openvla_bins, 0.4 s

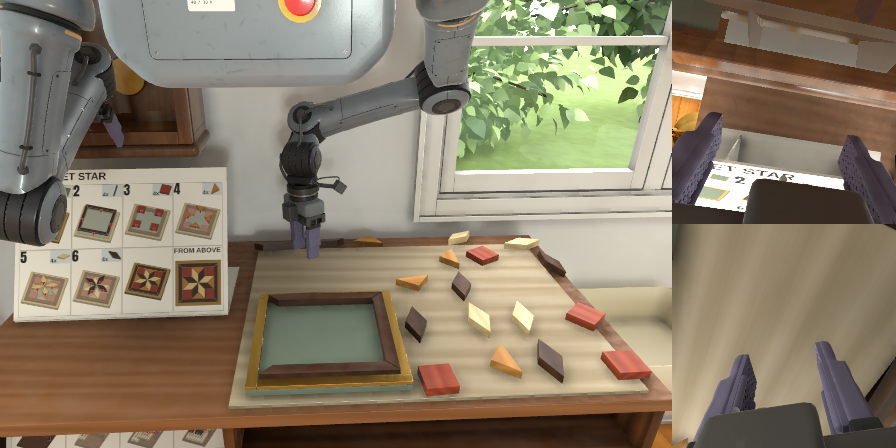R -68 54 1119, 2 92 40, -59 -31 75, 50. L -496 -174 1012, -3 51 86, 100 -2 4, 94. Base. Camera 595, 0 -91 -42

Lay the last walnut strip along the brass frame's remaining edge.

90 101 191 125 184 155 134 128 128 128 128 128 128 255 128 128 128
